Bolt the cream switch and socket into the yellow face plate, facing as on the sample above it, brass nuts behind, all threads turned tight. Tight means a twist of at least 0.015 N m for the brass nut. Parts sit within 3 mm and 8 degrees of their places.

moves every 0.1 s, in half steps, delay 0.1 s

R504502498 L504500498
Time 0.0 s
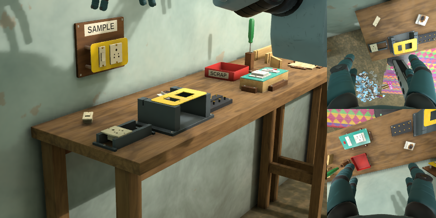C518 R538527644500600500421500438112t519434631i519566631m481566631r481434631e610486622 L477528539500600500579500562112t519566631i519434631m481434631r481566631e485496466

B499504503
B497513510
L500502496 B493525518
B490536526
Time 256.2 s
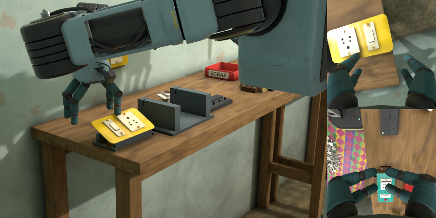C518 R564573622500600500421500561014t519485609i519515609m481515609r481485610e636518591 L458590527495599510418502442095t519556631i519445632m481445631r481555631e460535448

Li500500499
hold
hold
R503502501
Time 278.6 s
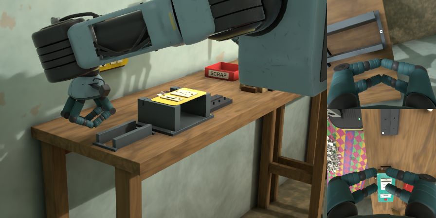C518 R565572621500600500421500561014t519485609i519515609m481515609r481485610e636518591 L457599529500600501407500463000t519506609i519492609m481494609r481506609e462537456

L559492496498642501500t500497498i500506496r500495496
L558504492497638499500t500496497m500505496
L546518491499626498500i500507495m500506496r500494496
L532522493499600498500r500494496
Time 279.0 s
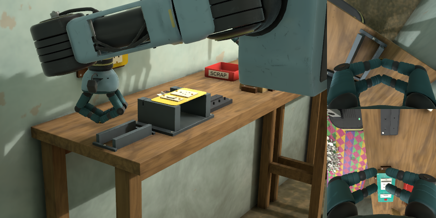C518 R565572621500600500421500561014t519485609i519515609m481515609r481485610e636518591 L465599528500600500405500530000t519506609i519492609m481494608r481506609e462536455

L517518495500562500500
hold
Li500506495m500505497r500495496
Lt500497498i500504497m500503498r500497498
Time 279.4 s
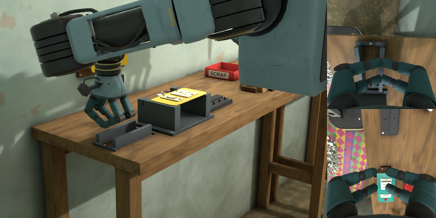C518 R565572621500600500421500561014t519485609i519515609m481515609r481485610e636518591 L468601527500600500421500561000t519506609i519492609m481494608r481506609e462536455

Lt500498499m500502499
hold
Lr500497498
Lt500498498
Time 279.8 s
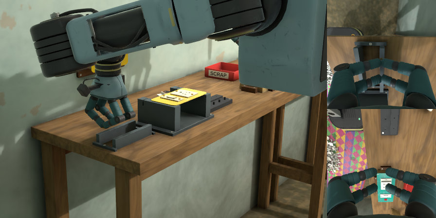C518 R565572621500600500421500561014t519485609i519515609m481515609r481485610e636518591 L468601527500600500421500561000t519506610i519492609m481494609r481506609e462536455

hold
hold
L503504503
L504508505
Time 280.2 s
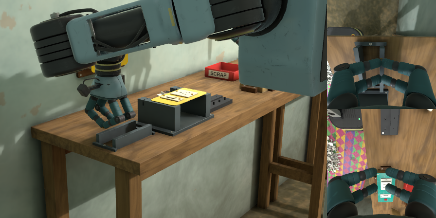C518 R565572621500600500421500561014t519485609i519515609m481515609r481485610e636518591 L468601527500600500421500561000t519506609i519492609m481494609r481506609e462536455

L505510507
L505510507
L504510505
L503508503
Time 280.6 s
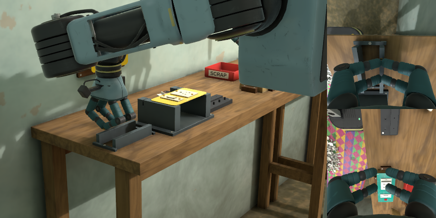C518 R565572621500600500421500561014t519485609i519515609m481515609r481485610e636518591 L468602528500600500421500561000t519506609i519492609m481494609r481506609e462537456

L503508501
hold
hold
hold
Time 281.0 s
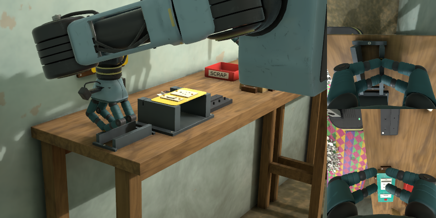C518 R565572621500600500421500561014t519485609i519515609m481515609r481485610e636518591 L468603528500600500421500561000t519506609i519492609m481494609r481506609e462537456

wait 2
L503502501
L503504503
hold
L503504501
L503504501
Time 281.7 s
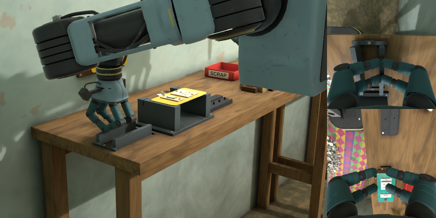C518 R565572621500600500421500561014t519485609i519515609m481515609r481485610e636518591 L468604528500600500421500561000t519507609i519493609m481494609r481506609e462538456

hold
Lm500503498
R503502501 L503500501t500497498i500505497m500504497r500496497
hold
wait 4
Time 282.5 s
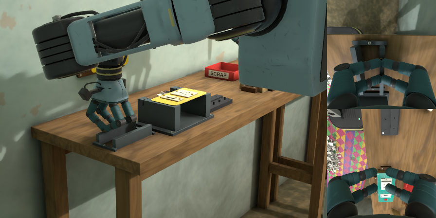C518 R565572621500600500421500561014t519485609i519515609m481515609r481485610e636518591 L468603528500600500421500561000t519507609i519493609m481494609r481506609e462538456

Lt500498499i500503498m500503498r500497498
Lt500499500i500501500m500501500r500499500
Lt500501500i500499500m500499500r500501500
Lt500506500i500494500m500494500r500506500
Lt500509500i500493500m500492500r500508500
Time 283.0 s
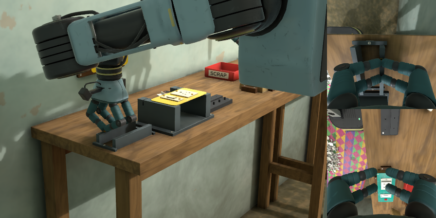C518 R565572621500600500421500561014t519485609i519515609m481515609r481485610e636518591 L468603528500600500421500561000t519508609i519491609m481492609r481508609e462538456

Lt500507500
Li500496500r500505500
hold
Lm500499500
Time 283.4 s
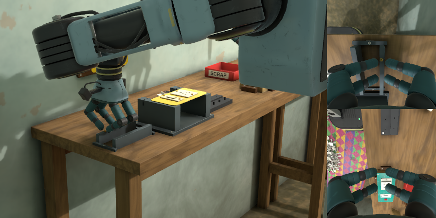C518 R565572621500600500421500561014t519485609i519515609m481515609r481485610e636518591 L468603528500600500421500561013t519515609i519485609m481486609r481514609e462538456

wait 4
L503496501
L503490501
L503480501498502501500
L506472499
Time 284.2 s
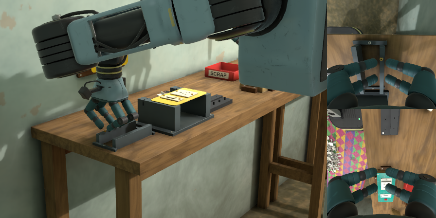C518 R565572621500600500421500561014t519485609i519515609m481515609r481485610e636518591 L468602528500600500421500561014t519515609i519485609m481485609r481515609e462537456

L517458495
L528450490
L534450487
L532458488
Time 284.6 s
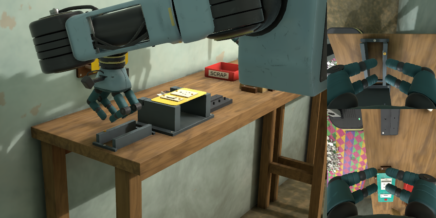C518 R565572621500600500421500561014t519485609i519515609m481515609r481485610e636518591 L472594526499600500422499562014t519515609i519485609m481485609r481515609e461534455

L523474492
L514488498499500498500
hold
hold
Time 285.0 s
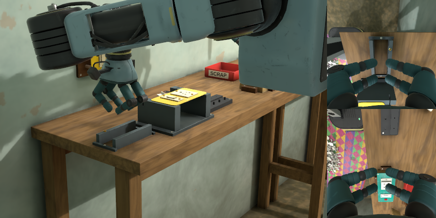C518 R565572621500600500421500561014t519485609i519515609m481515609r481485610e636518591 L474591526500600500421500562014t519515609i519485609m481485609r481515609e461533454

L503500501
hold
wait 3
L519468518t500507500i500493500m500493500r500507500
L538440536t500516506i500484506m500484506r500516506
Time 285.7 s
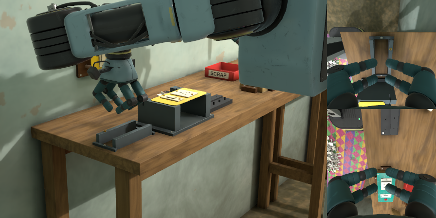C518 R565572621500600500421500561014t519485609i519515609m481515609r481485610e636518591 L475589527500600500421500562019t519518610i519482610m481483610r481517609e461533455

L567438563t500525516i500472520m500472520r500528520
R503504503 L588460582t500534521i500465521m500465521r500535521
L603480597
L610490602
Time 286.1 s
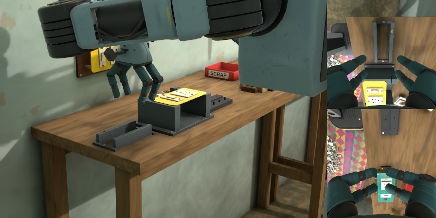C518 R565572621500600500421500561014t519485609i519515609m481515609r481485610e636518591 L486582537500600499421500562083t519550630i519451630m481452630r481549630e465530469

L610494602t500505501
L609496599
L594498585
L575498567
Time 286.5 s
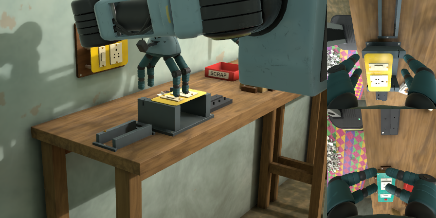C518 R565573621500600500421500561014t519485609i519515609m481515609r481485610e636518591 L503581553500600499421501562094t519555631i519445631m481445631r481555631e477529486

L548500545
hold
hold
hold
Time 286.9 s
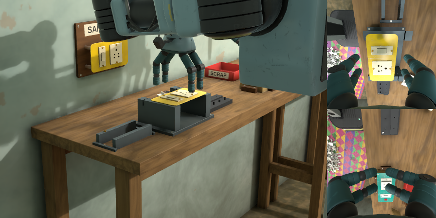C518 R565572621500600500421500561014t519485609i519515609m481515609r481485610e636518591 L509581558500600499421500562094t519555631i519445631m481445631r481555631e482529491

hold
hold
hold
hold
R503502501
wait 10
L502502505
hold
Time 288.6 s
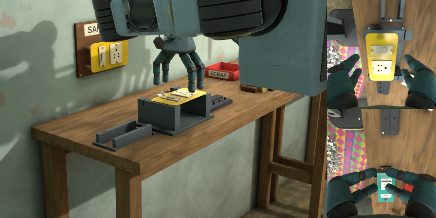C518 R565572621500600500421500561014t519485609i519515609m481515609r481485610e636518591 L509581558500600500421500562094t519555631i519445631m481445631r481555631e482529491

hold
hold
hold
L502526504500498500500
L502546504
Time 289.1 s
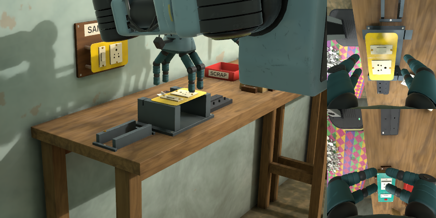C518 R565572621500600500421500561014t519485609i519515609m481515609r481485610e636518591 L509582558500600500421500562094t519555631i519445631m481445631r481555631e482529491

L502554504
L503546503
L503530503
hold
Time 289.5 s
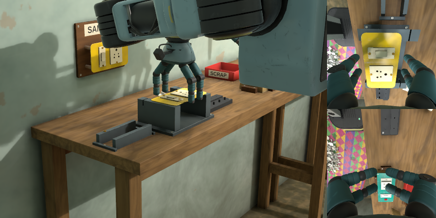C518 R565572621500600500421500561014t519485609i519515609m481515609r481485610e636518591 L509589558500600500421501561094t519555631i519445631m481445631r481555631e483533491

hold
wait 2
Lt500489499i500511499m500511499r500489499
Lt500497501i500504501m500504501r500496501
Lt500493501i500510501m500510501r500490501
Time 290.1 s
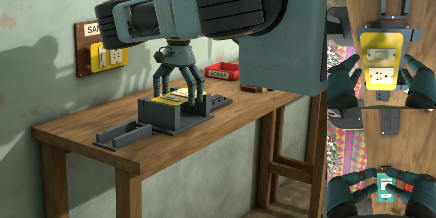C518 R565572621500600500421500561014t519485609i519515609m481515609r481485610e636518591 L509589559500600500421500561082t519549631i519450631m481451631r481549631e483533491

Lt500495499i500505500m500505500r500495500
Lt500497499i500503499m500503499r500497499
Lt500501499i500498499m500497499r500502499
Lt500499501i500504500m500504500r500496500
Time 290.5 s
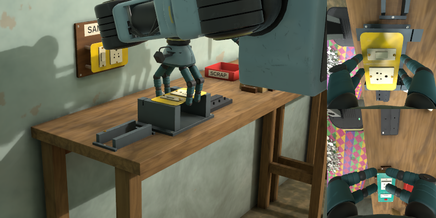C518 R565572621500600500421500561014t519485609i519515609m481515609r481485610e636518591 L509589559500600500421500561078t519547631i519453631m481453631r481547631e483533491

Lt500494501i500510501m500510501r500490501
Lt500492501i500512501m500513501r500488501
hold
Lr500489500
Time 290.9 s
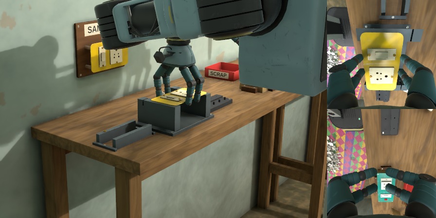C518 R565572621500600500421500561014t519485609i519515609m481515609r481485610e636518591 L509589558500600500421500561076t519546631i519454632m481454631r481546631e483533491

hold
hold
hold
hold
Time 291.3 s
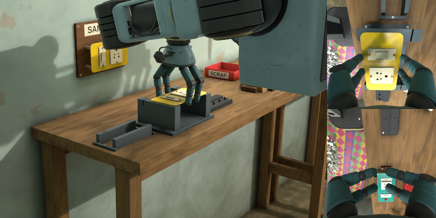C518 R565572621500600500421500561014t519485609i519515609m481515609r481485610e636518591 L509589559500600500421500561076t519546631i519454632m481454632r481546631e483533491

hold
L502500504
L502496504
L502488504
L503482503
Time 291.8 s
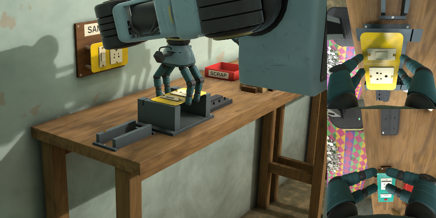C518 R565572621500600500421500561014t519485609i519515609m481515609r481485610e636518591 L509588559500600500421500561076t519546631i519454632m481454632r481546631e483532491

L503474503
L503468501
L482470484
L449478453
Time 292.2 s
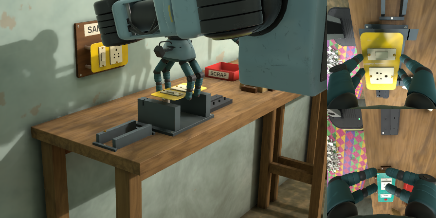C518 R565572621500600500421500561014t519485609i519515609m481515609r481485610e636518591 L508584558500600500421500561076t519546631i519454632m481454632r481546631e482530491

L419488424
L399498404
L392502397
L391504395498500501500
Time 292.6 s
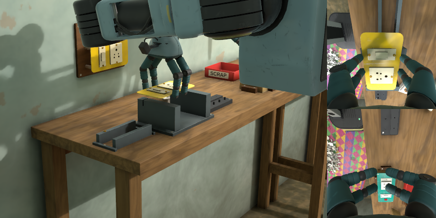C518 R565572621500600500421500561014t519485609i519515609m481515609r481485610e636518591 L494582545500600501421500561076t519546631i519454632m481454632r481546631e469530476

L397516399
L405538406
L426556425
L452564449
